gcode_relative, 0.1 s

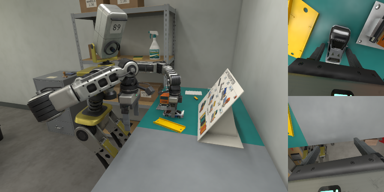R 302 -354 969, 0 0 -100, 0 -100 0, 110. L 447 13 822, 0 0 -100, 9 100 0, 69. Base. Camera 494 -899 1294, -23 90 -37, 97 23 -4

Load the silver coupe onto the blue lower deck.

T2 G91 G1 X0.0 Y0.0 Z0.0 A0.0 B0.0 C0.0 S29.0
